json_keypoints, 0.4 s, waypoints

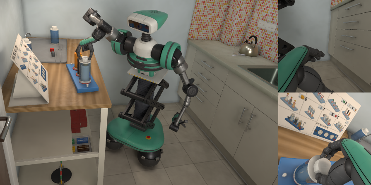R 556 -169 1034, 2 -1 -100, 45 -89 2, 37, tips 15 21 124, 24 71 125, 6 74 126, -10 42 56, -22 42 51. L -112 351 433, -77 31 -55, 60 63 -48, 96, tips 15 12 123, 21 -106 124, 4 -106 125, -13 -107 122, -28 -104 102. Base. Camera 1581 697 1532, -80 -38 -47, -48 87 12
{"right": {"points": [554.5, -167.5, 1154.5, 543.7, -143.4, 1034.0, 569.3, -193.8, 1034.9], "thumb": [15.1, 21.3, 124.2], "index": [23.6, 71.2, 125.1], "middle": [6.4, 74.4, 125.6], "ring": [-9.7, 42.3, 55.9], "little": [-21.9, 41.6, 50.8]}, "left": {"points": [-18.7, 312.9, 499.2, -76.6, 387.5, 405.1, -146.5, 313.9, 461.3], "thumb": [15.1, 12.0, 123.1], "index": [21.1, -105.7, 124.2], "middle": [4.0, -106.2, 125.3], "ring": [-12.5, -106.9, 121.5], "little": [-28.1, -104.4, 102.2]}, "base": [0.0, 0.0, 0.000]}

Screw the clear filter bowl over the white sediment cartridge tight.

{"right": {"points": [553.8, -166.5, 1155.1, 533.5, -144.8, 1034.6, 576.9, -191.4, 1035.7], "thumb": [15.5, 16.8, 124.3], "index": [23.5, 75.4, 125.2], "middle": [6.4, 78.3, 125.8], "ring": [-9.8, 41.0, 56.0], "little": [-21.2, 40.8, 51.4]}, "left": {"points": [-19.5, 312.6, 499.1, -77.2, 387.2, 405.0, -147.2, 313.6, 461.1]}, "base": [-0.1, 0.0, 0.000]}
